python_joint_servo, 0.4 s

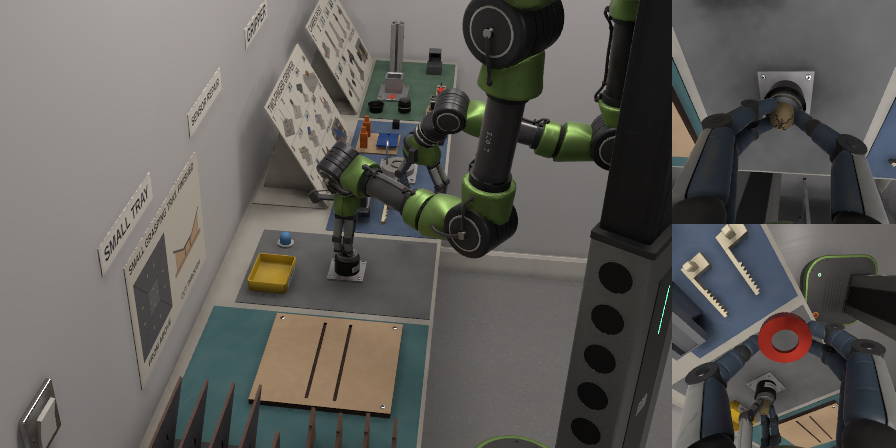R joints -28 -10 113 -16 -69 -155, 418 -70 118, -5 -1 -100, -100 -6 5, 47, tips 0 -32 145, 12 32 146, -12 31 146. L joints -5 -2 97 32 -77 117, 470 138 68, -3 6 -100, 41 -91 -7, 16, tips 0 17 145, 12 -16 146, -12 -16 146. Torso joints 792. Base. Camera -560 1462 1170, 53 -66 -53, -78 -62 0
right.servo_j([-0.489, -0.177, 1.970, -0.274, -1.199, -2.697])
right.gripper.move(0.047)
right.move_thumb(0.000, -0.032, 0.145)
right.move_index(0.012, 0.032, 0.146)
right.move_middle(-0.012, 0.031, 0.146)
left.servo_j([-0.088, -0.037, 1.689, 0.557, -1.351, 2.039])
left.gripper.move(0.016)
left.move_thumb(0.000, 0.017, 0.145)
left.move_index(0.012, -0.016, 0.146)
left.move_middle(-0.012, -0.016, 0.146)
torso.move(0.792)
base.move(0.000, 0.000, 0.000)

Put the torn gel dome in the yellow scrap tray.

right.gripper.move(0.032)
right.move_thumb(0.000, -0.008, 0.138)
right.move_index(0.012, 0.011, 0.140)
right.move_middle(-0.012, 0.012, 0.141)
left.servo_j([-0.066, -0.020, 1.729, 0.557, -1.411, 2.052])
left.gripper.move(0.002)
left.move_thumb(0.000, 0.009, 0.142)
left.move_index(0.012, -0.009, 0.144)
left.move_middle(-0.012, -0.009, 0.144)
